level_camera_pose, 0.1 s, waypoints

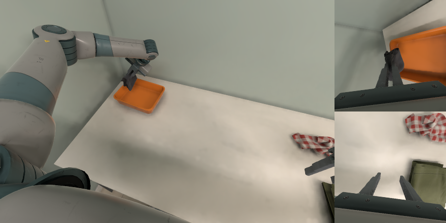R 540 552 145, 0 100 0, 94 0 -35, 70. L -220 560 703, -54 78 31, 72 62 -31, 11. Base. Head 20 52. Camera 1534, 0 79 61, 100 0 0
R635638286500600500594500465070 L445640426446578531572562469011 B500500500 E500500

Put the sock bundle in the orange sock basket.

R635638286500600500594500466070 L445647426445578531572563469007 E496501
